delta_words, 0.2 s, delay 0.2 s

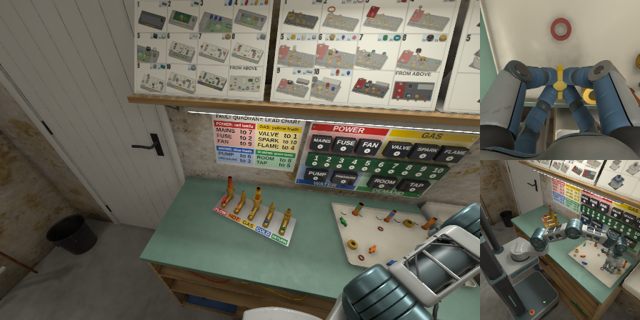R 785 680 311, 1 100 0, 79 -1 62, 12, tips 0 -16 157, 16 0 156, 0 16 157, -16 0 156. Base. Camera 735, 0 61 79, 100 0 0

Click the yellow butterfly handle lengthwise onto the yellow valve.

R left 99 up 19 away 22 ccw 9 close 12t500514493i479500488m500478488r519500489 B500500500
